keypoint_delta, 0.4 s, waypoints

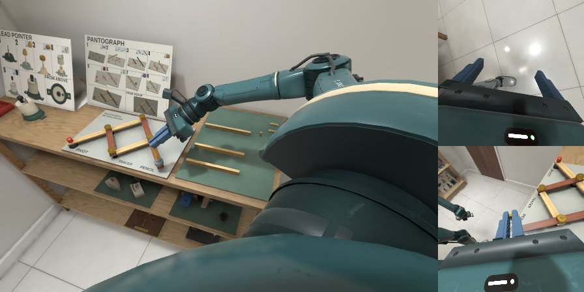R -194 445 439, -78 53 -33, -38 0 92, 6. L -297 878 -157, -8 82 -56, -65 38 66, 110. Base. Head -48 46. Camera 1425, 0 72 69, 100 0 0

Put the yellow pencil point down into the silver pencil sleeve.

R500527499498500507503499495 B500500500
